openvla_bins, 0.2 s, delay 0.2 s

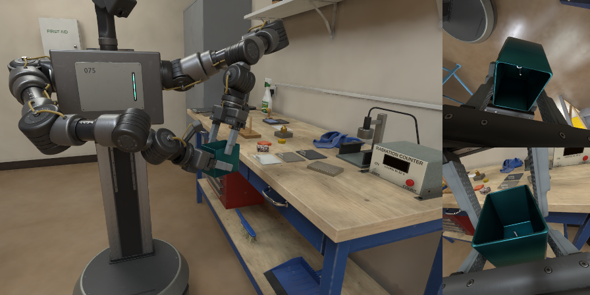R -11 46 809, 68 23 69, 65 23 -72, 88. L -6 -1 797, -28 96 6, 65 23 -72, 70. Camera 370, 1 -95 -30

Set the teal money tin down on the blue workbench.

120 126 119 128 128 128 255 140 118 134 128 126 128 133
